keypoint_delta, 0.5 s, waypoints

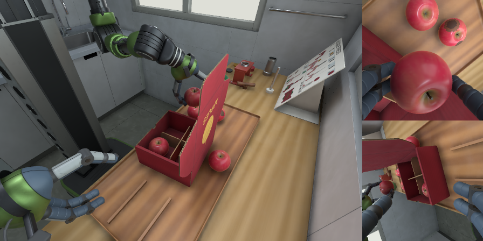R -152 307 168, 58 59 56, -42 81 -41, 79, tips 0 -49 146, 12 47 147, -12 47 146. L 50 351 520, 33 94 0, 92 -32 22, 63, tips 0 40 145, 12 -40 147, -12 -40 147. Base. Camera 528, 1 67 74, 100 -1 0

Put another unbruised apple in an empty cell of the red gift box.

R500500500497504498501496502t500500500i500501500m500500500 L512547402483505510513495508t500485497i500514498m500514498 B500500500
